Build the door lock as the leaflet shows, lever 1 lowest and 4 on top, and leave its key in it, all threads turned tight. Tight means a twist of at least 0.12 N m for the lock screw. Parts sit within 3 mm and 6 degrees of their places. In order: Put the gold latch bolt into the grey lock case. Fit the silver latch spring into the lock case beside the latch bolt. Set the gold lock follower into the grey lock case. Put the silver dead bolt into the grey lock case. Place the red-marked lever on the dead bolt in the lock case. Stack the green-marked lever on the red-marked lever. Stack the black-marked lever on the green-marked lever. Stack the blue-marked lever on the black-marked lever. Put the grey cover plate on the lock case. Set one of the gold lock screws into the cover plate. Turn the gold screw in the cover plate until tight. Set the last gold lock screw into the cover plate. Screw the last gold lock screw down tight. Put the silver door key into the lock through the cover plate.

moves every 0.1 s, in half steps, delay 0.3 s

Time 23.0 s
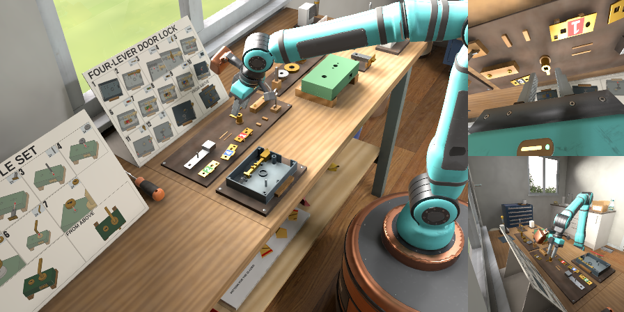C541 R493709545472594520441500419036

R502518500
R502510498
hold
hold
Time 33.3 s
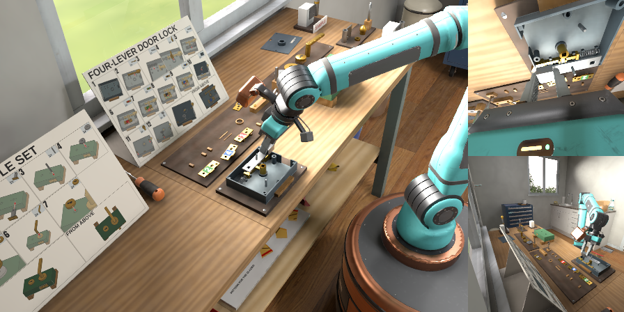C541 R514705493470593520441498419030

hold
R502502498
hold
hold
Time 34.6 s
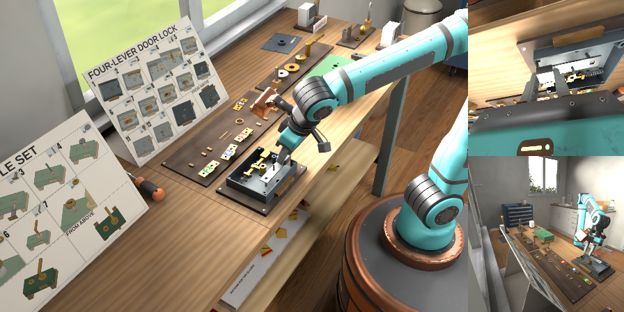C541 R523710489472594520441500419030

R504512499
hold
hold
R502498500
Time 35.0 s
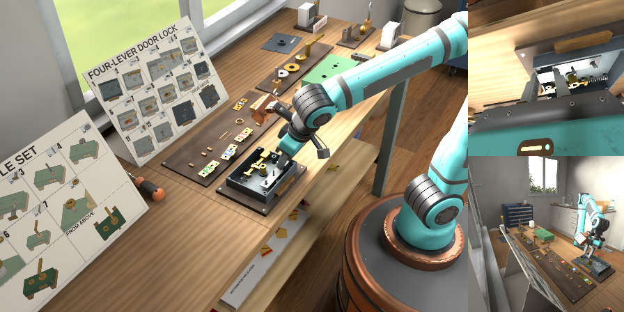C541 R523715489472594520441500419030

hold
R502498500500500500510
R502498500500500500506
R502496500
R502484500
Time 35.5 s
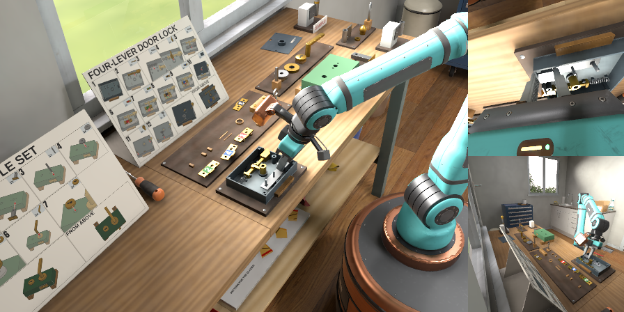C541 R523716489472594520441500419030

R502470500
R497456504500494500500
R491452509502484498500
R472458527506464497500
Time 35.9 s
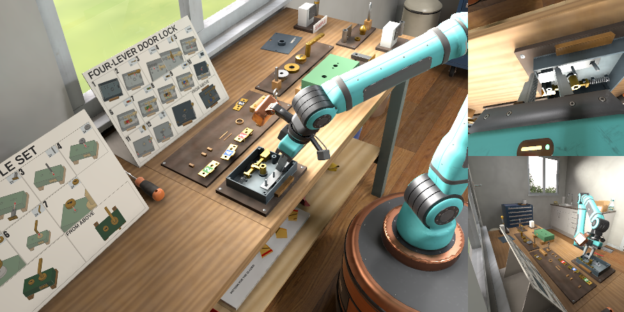C541 R523716489472594520441500419036

R454468544510446497500
R442478555513430496500
R442486559515424494503
R447490554515422490500
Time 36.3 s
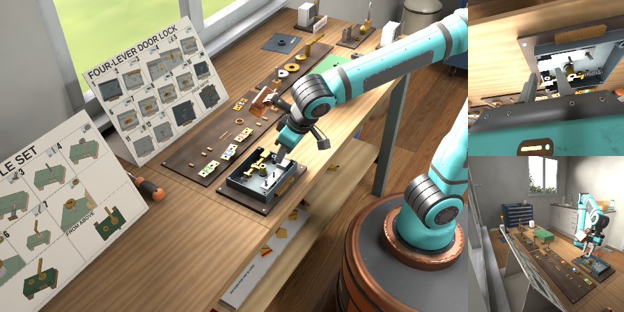C541 R521709491472594519448501415036

R451494552516422486500
R455496549514422482500
R457498549513424479500
R458500547509424475500
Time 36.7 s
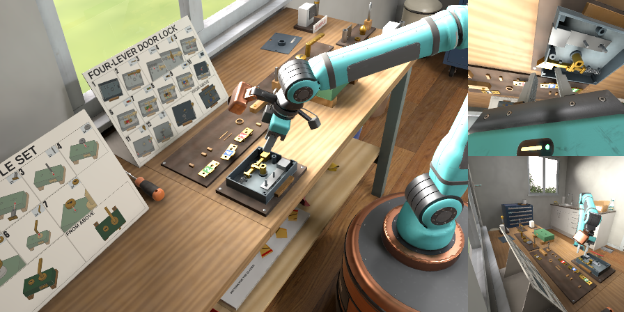C541 R511706500469594513488510401036

R457500549508426471500
R455504553504426468500
R455508555502428466500
R459514551498436469500
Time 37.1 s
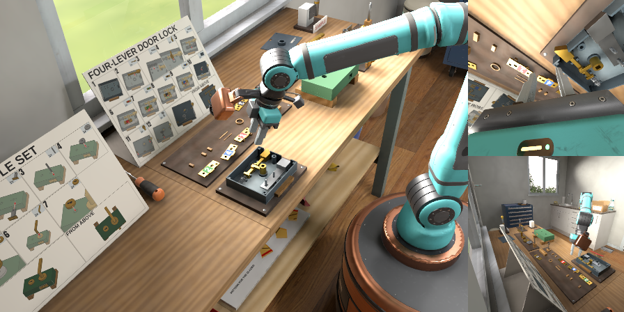C541 R504706508475597508534516407039

R469518540497448473500
R482518526498468484500
R494514511
hold
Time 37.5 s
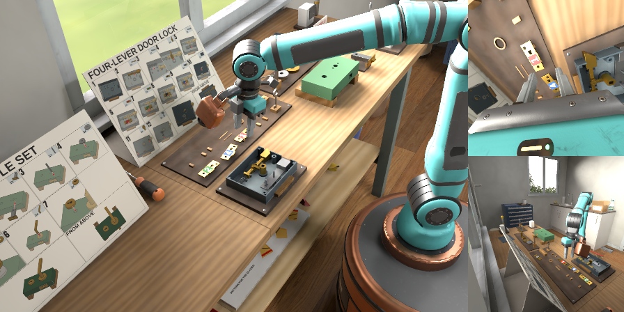C541 R496708517492600502571507430039

R502502498
hold
hold
hold
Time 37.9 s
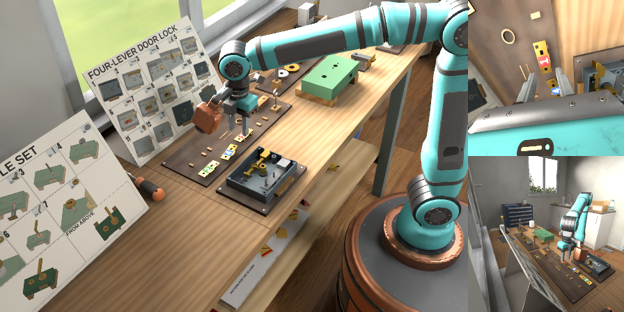C541 R493711521499600501581501441039

R502508500
R502520500498500498500
R502530500
R502532500
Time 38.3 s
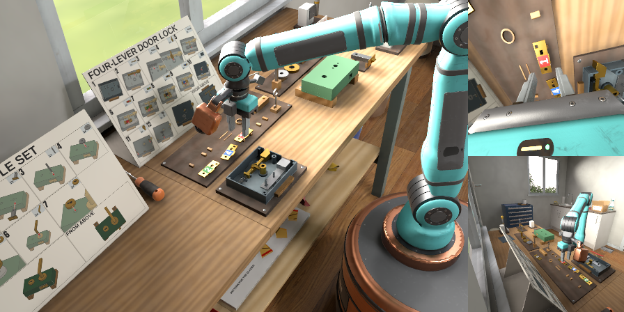C541 R493711520499600501580501441039

R502526500
R502518500
R502508500
hold
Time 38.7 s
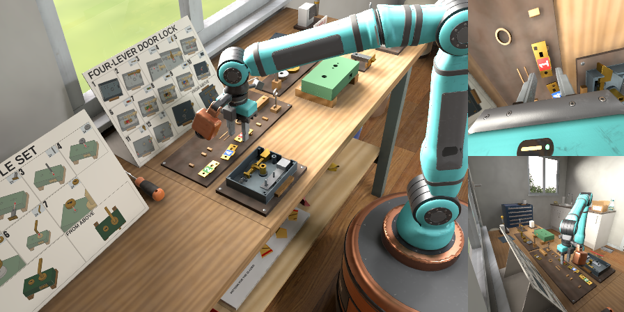C541 R493716521501600500580500441039

hold
R502498500500500500461
hold
hold
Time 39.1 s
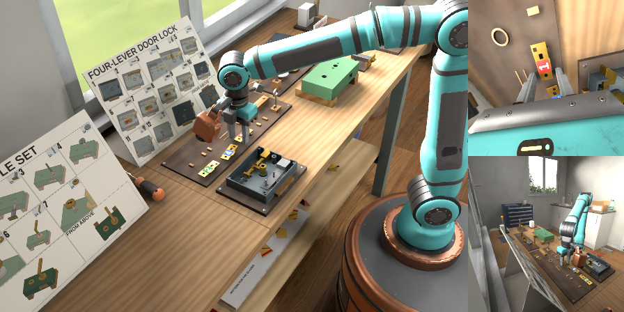C541 R493718521500600500580500441039

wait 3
R503482496499500506500
R503464490498500512500
R508442467499500522500
R516434442498500532500
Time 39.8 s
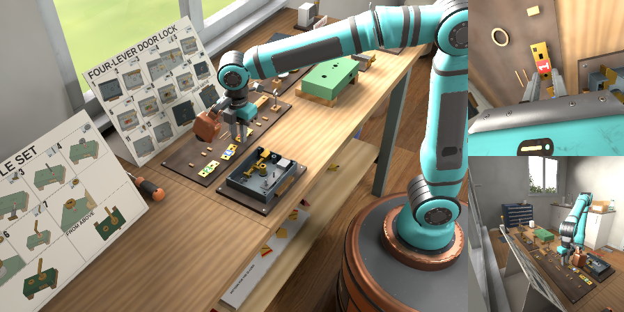C541 R493718521501600500580500441024

R521440414499498540500
R529450401497500542500
R535462388498500534500
R540472382497500520500
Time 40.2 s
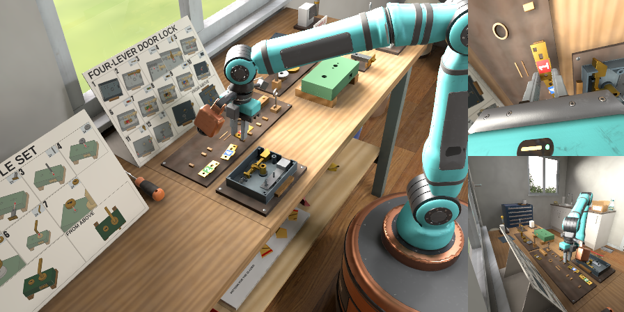C541 R493711516491600499580507441024

R546486377500498498500
R550496379501500480500
R552508384501500464500
R548516393501500458500
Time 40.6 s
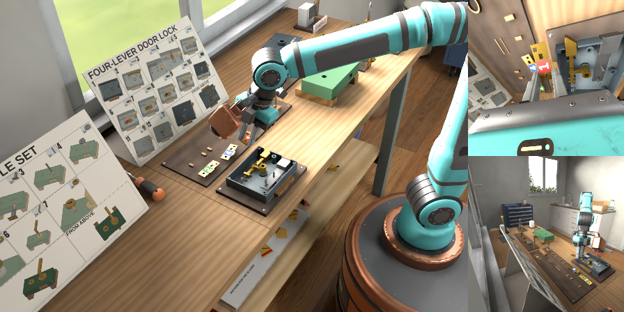C541 R498704498470596499577523441024

R541526417501500460500
R532534442502500466500
R520532468
R510522485499500490500
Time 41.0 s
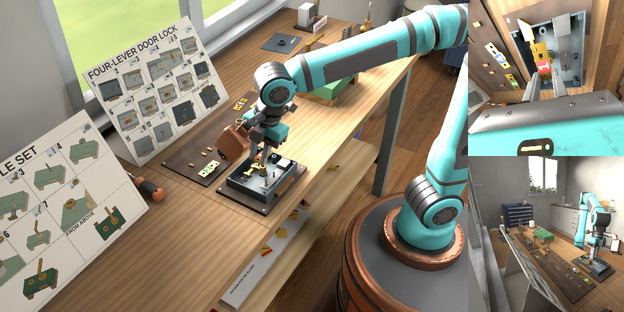C541 R506705479485599500580512441024

R504512497
hold
R502500500
hold
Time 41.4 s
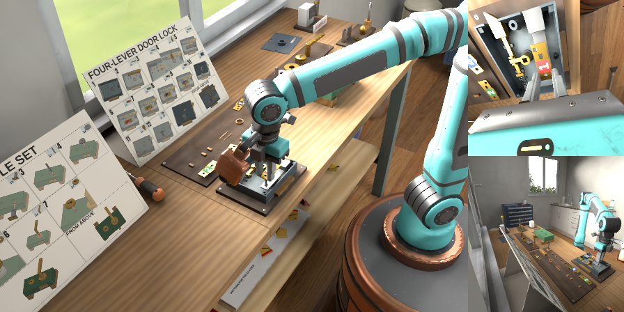C541 R510710471500600501581501441024

hold
R502504500
R502510500
R504522501
R504526501
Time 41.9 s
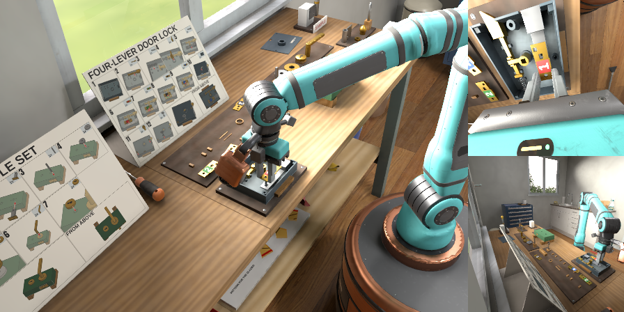C541 R510711471500600500581500441024

R504528501
R502522500
R502512498
hold
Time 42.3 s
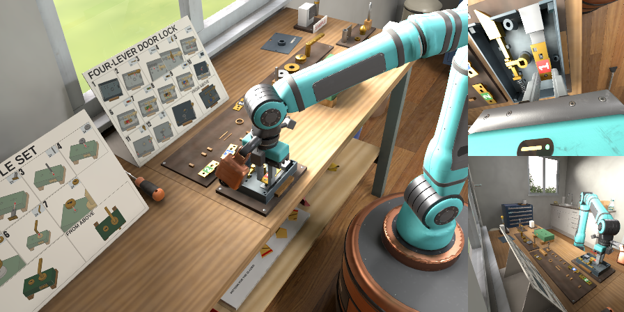C541 R510714471500600500581500441024

hold
R502498500
hold
hold
